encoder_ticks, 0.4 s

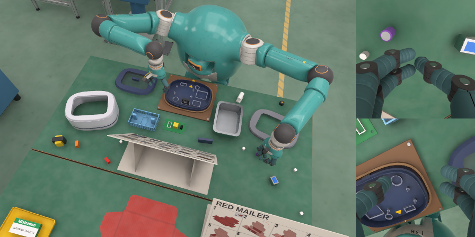R joints 131 66 -74 121 -66 93 7, 398 -110 153, -2 -1 -100, -22 -98 1, 60, tips 0 -39 146, 12 38 147, -12 38 147. L joints 130 100 -104 93 -74 83 67, 500 461 80, 0 -1 -100, 64 77 -1, 0, tips 0 7 146, 12 -8 147, -12 -7 147. Torso joints 353. Base. Camera 1038 298 1100, -47 -22 -86, -43 90 0
3535,2804,1211,3427,1292,3104,2133,60,0,-39,146,12,38,147,-12,38,147,3526,3182,865,3107,1208,2991,2816,0,0,7,146,12,-8,147,-12,-7,147,353,0,0,2048

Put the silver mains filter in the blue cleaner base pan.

3527,2826,1228,3421,1293,3123,2036,61,0,-39,146,12,39,147,-12,39,147,3516,3177,865,3087,1210,2987,2881,5,0,15,146,12,-16,147,-12,-15,147,353,0,0,2048
